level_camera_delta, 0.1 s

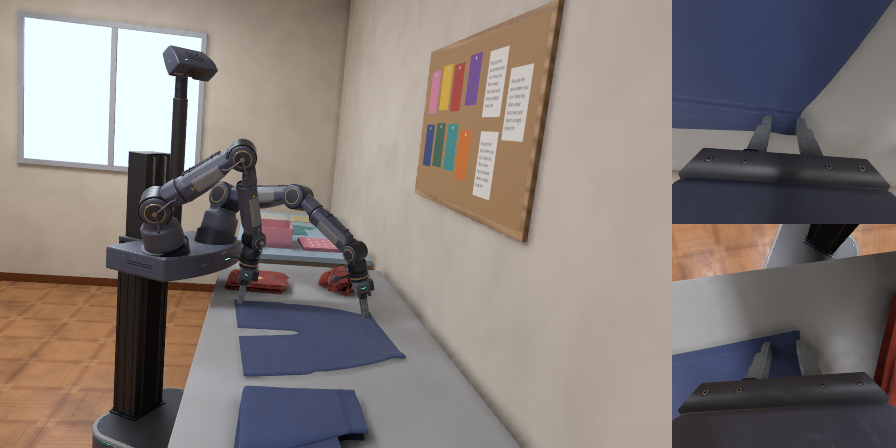R -284 627 1950, -14 99 -2, -10 0 100, 35. L 164 626 1928, 26 97 3, -15 1 99, 35. Base. Camera 642, 2 16 99, 100 -10 0

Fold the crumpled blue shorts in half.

R499502499500500500499 L500503500501499500500 B500500500
